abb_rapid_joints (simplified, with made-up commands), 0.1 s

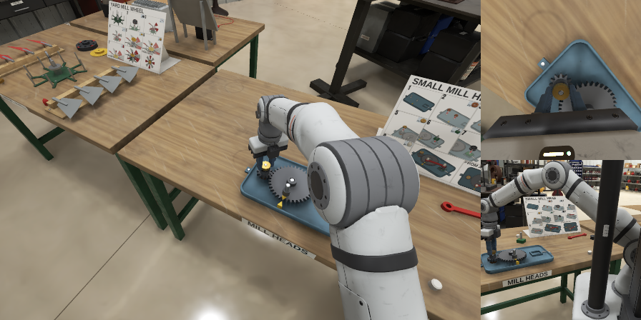R joints -74 49 70 0 61 168, 242 644 73, 0 0 -100, 100 -7 0, 32. Torso joints 500. Base. Head 65 49. Camera -44 222 669, 28 60 -75, 91 -42 0
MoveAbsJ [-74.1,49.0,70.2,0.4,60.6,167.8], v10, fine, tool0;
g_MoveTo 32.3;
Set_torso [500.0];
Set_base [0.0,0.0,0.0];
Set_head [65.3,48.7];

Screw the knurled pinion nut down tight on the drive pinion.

MoveAbsJ [-74.0,49.0,70.1,0.4,60.7,167.7], v20, fine, tool0;
g_MoveTo 47.3;
Set_base [0.2,0.1,0.0];
